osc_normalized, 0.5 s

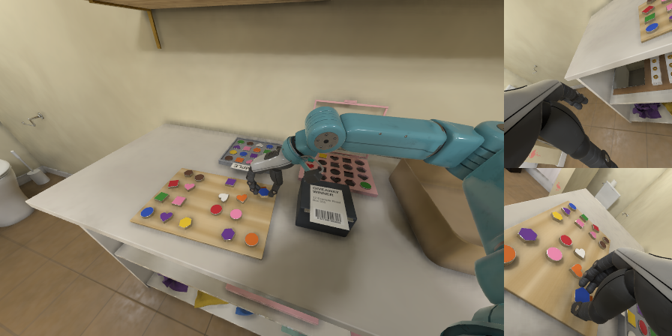R 502 -197 46, 2 1 -100, 72 70 2, 25, tips 15 25 125, 24 66 125, 6 65 126. L 418 363 84, 0 0 -100, -100 0 0, 96, tips 15 12 123, 21 -106 124, 4 -106 125. Base. Head -24 38. Camera 217 -35 380, 72 -32 -62, -41 -91 0

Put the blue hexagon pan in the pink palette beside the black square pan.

[0.403, -0.493, 0.032, 0.006, 0.008, -0.291, 0.78, 0.000, 0.000, 0.000, 0.000, 0.000, 0.000, 0.000, 0.000, 0.000, 0.000, 0.000, 0.000, 0.000, 0.000, 0.000, -1.00, 0.000, 0.000, 0.000, 0.000, 0.000, 0.000, 0.000, 0.000, 0.000, 0.000, 0.000, 0.000, 0.000, 0.000]
